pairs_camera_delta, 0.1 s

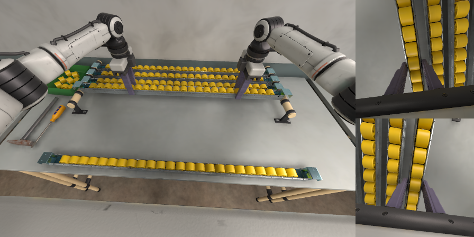R 270 -117 630, -1 58 81, -5 81 -58, 40. L -209 -139 644, 0 58 81, 6 -81 58, 40. Base. Head 3 54. Camera 523, 0 -58 -81

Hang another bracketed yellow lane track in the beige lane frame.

R: position x=+0 y=+9 z=+12 rotation rx=+0.1 ry=+0.4 rz=-0.1 grip=-10 | L: position x=+0 y=+9 z=+12 rotation rx=+0.2 ry=-0.2 rz=+0.3 grip=-10 | base forward=+0 left=+0 turn_left=+0.0 | head pan=+0.1 tilt=+0.0
